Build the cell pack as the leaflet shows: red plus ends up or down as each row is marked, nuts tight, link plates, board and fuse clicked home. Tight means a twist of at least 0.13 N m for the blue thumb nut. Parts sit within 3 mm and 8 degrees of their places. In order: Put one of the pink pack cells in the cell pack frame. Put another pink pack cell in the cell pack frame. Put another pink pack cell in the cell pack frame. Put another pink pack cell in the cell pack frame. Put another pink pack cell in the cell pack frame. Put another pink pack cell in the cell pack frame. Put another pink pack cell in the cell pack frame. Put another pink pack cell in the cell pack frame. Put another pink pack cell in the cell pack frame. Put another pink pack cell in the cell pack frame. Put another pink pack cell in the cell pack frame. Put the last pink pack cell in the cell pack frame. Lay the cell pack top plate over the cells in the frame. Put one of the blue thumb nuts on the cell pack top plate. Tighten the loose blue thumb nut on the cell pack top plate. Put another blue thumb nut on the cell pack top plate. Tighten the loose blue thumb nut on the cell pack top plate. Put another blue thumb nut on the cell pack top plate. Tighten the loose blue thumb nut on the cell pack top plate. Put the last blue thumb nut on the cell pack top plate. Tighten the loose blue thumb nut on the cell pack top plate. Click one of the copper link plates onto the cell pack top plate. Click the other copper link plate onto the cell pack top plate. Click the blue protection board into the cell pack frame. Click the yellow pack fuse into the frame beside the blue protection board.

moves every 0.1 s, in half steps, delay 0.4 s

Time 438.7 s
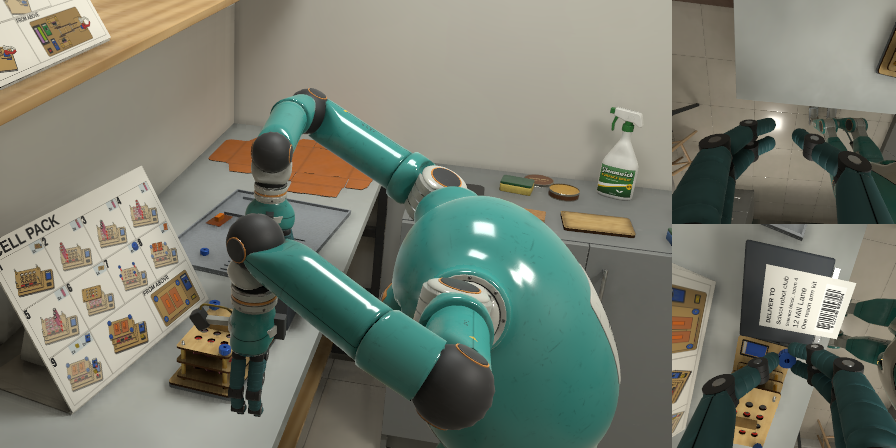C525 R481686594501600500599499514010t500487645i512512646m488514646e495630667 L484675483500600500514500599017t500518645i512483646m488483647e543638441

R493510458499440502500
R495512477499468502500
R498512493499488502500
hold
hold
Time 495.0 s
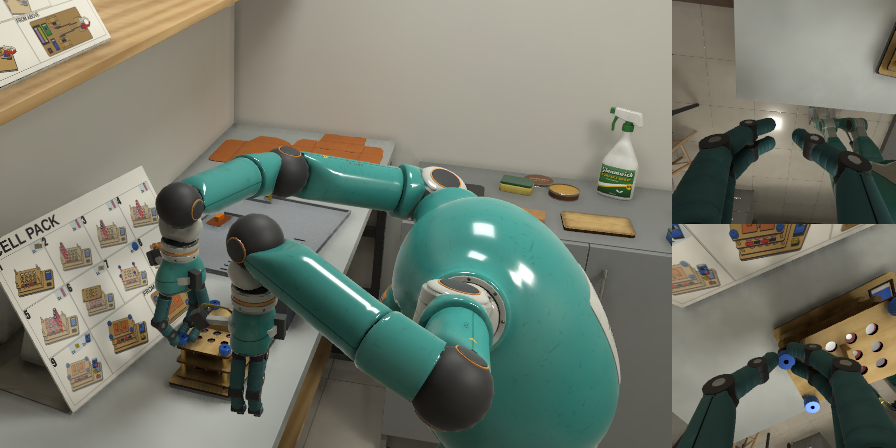C525 R448693548500600500566500575010t500486646i512511646m488515646e486642611 L484675483500600500514500599017t500518645i512483646m488483647e543638441

R501502503498616499500
R501502503498616499500e503488505 Le499498502
R501502503498614499500
R501502503498616499500
R502502501498616499500e503488503
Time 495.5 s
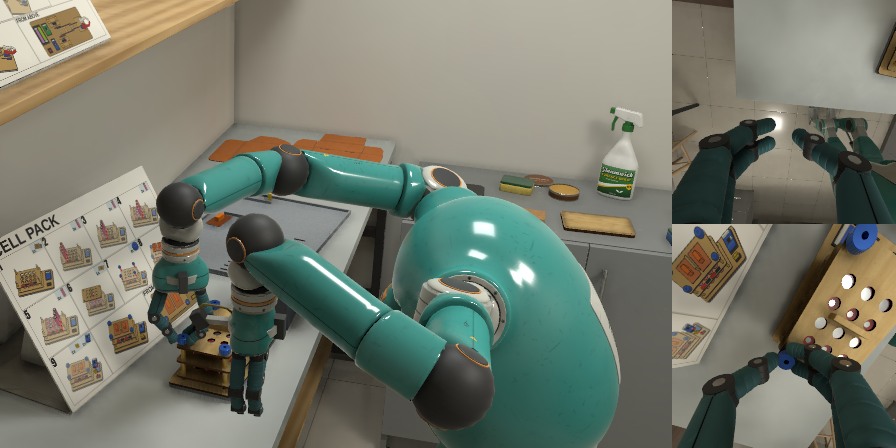C525 R448693548500600500599500515009t500487645i512510646m488515646e487641612 L484675483500600500514500599017t500518645i512483646m488483647e543637441

R502502501501616498500
R503502499501616498500
R503502499498616499500e503488499
R503502499498614499500
R501502498500614500500
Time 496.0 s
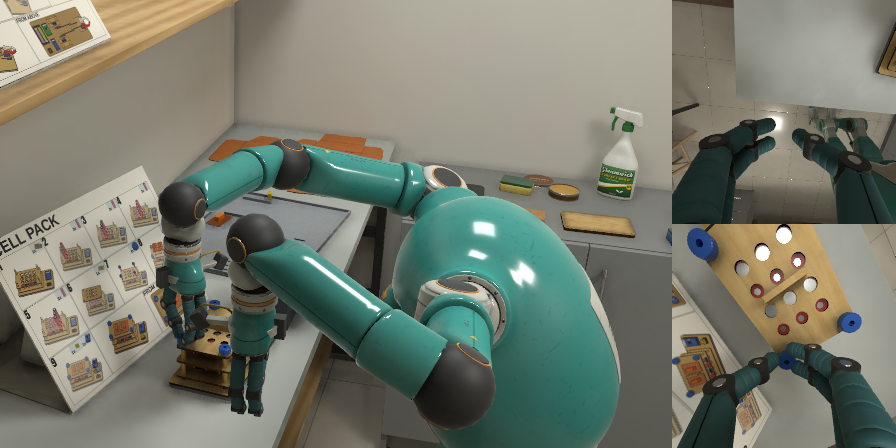C525 R449693549500600500559500419009t500487645i512511646m488515646e487638613 L484675483500600500514500599017t500518645i512483646m488483647e543637441

R501502498500616500500e505488491
R501502498500616500500
R499502497498616499500
R498502499498616499500e506488496
R498502499500616500500
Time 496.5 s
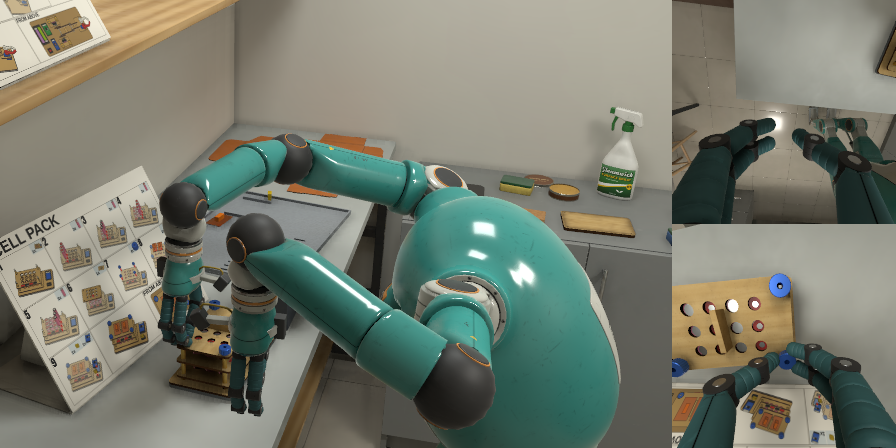C525 R450693548500600500457500410009t500487645i512511646m488515646e488635612 L484675483500600500514500599017t500518645i512483646m488483647e543637441

R498502499500614500500e508486490
R497504501498614499500
R497502501498616499500
R497502501500616500500e508488490
R497504503501616498500
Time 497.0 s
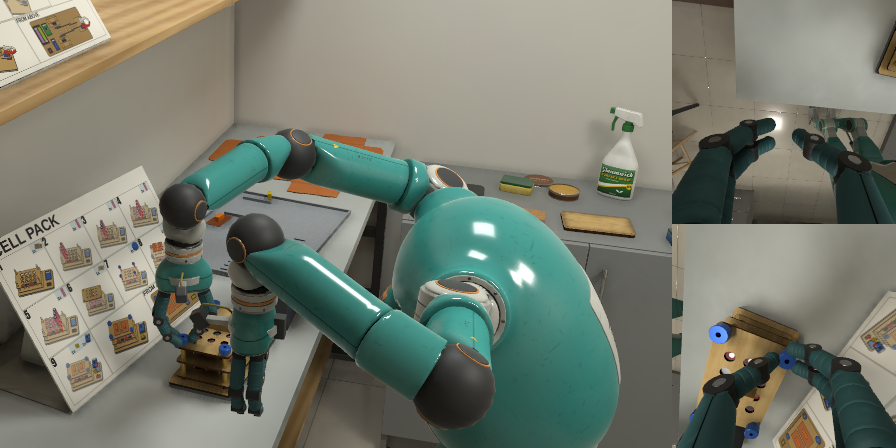C525 R450693547500600500400500496009t500487645i512511646m488515646e490632610 L484675483500600500514500599017t500518645i512483646m488483647e543637441

R497504503498616499500e508484494
R497504503498616499500
R499504504500606500500
R499504504501566498500
R501504503501524498500
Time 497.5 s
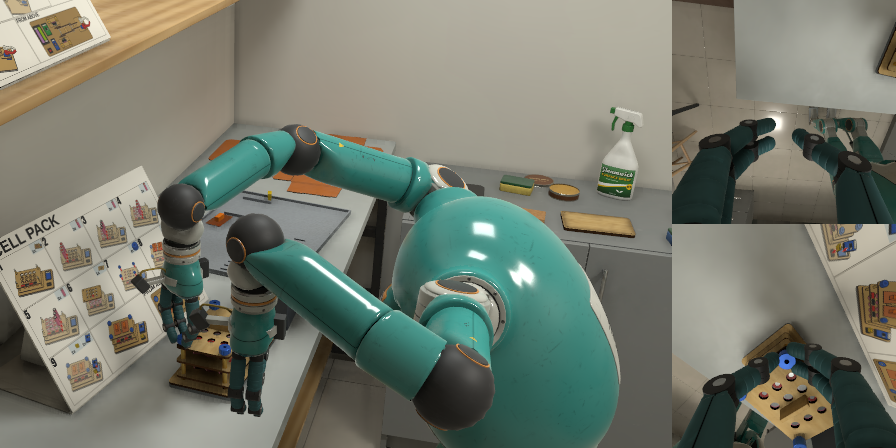C525 R449693547500600500448500586009t500487645i512511646m488515646e492629608 L484675482500600500514500599017t500518645i512483646m488483647e543638441

R501504503
R501502503500500500500
hold
hold
R501502503500496500500t500509497i500497499m500493498
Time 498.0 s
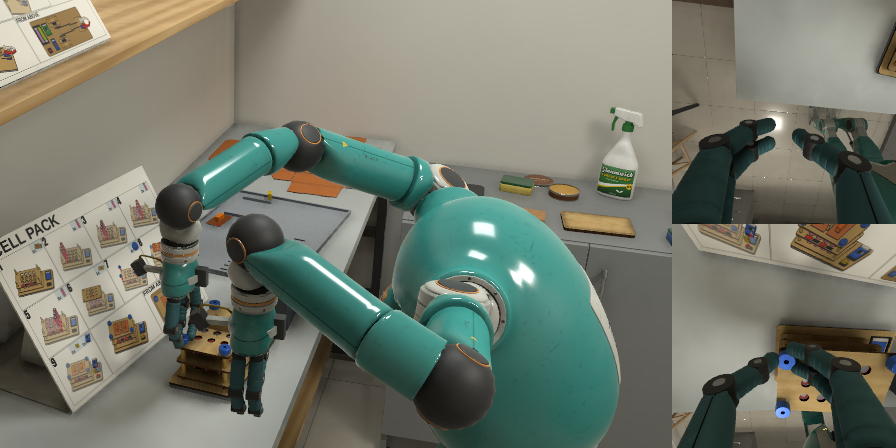C525 R448693547500600500519500598009t500487645i512510646m488515646e493627607 L484675482500600500514500599017t500518645i512483646m488483647e543637441

R503500503500492500500t500503499i500499500m500498499
R504498506500484500500t500499500i500501500m500501500
R504498506502472501500t500498500i500502500m500503500
R503500503502436501500t500498499i500504500m500504500e499500502
R502500501502402501500t500498499i500505500m500505500
R502498501502386501500t500496499i500507500
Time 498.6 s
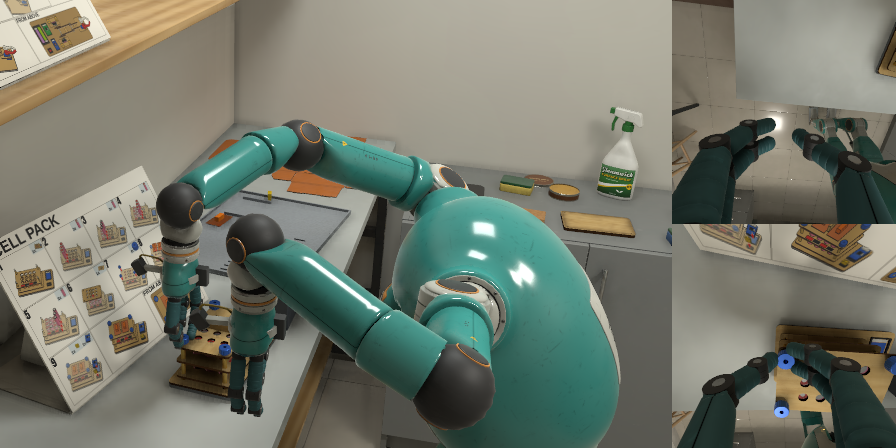C525 R448693547500600499516501599010t500485646i512511646m488514646e493627608 L484675482500600500514500599017t500518645i512483646m488483647e543637441

R500498500500384500500i500506500e491514510
R500500500500386500500t500498500m500501501
R500500500502386501500i500503501
R500500500502386501500e494512500
R498500499502386501500
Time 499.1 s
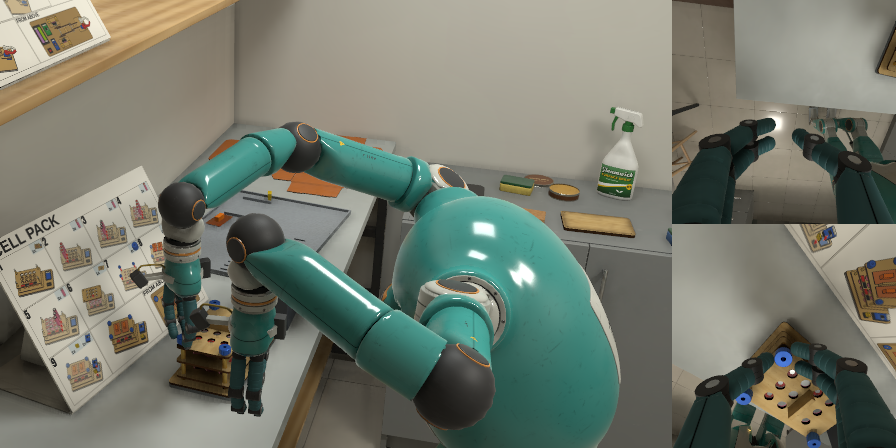C525 R449692548500600500444500583021t500480645i512517646m488519646e492628609 L484675483500600500514500599017t500518645i512483646m488483647e543637441

R500498500500386500500e493512502
R500500500500386500500
R500500500502386501500e497510503
R500500500502386501500
R500500500502386501500e496510501
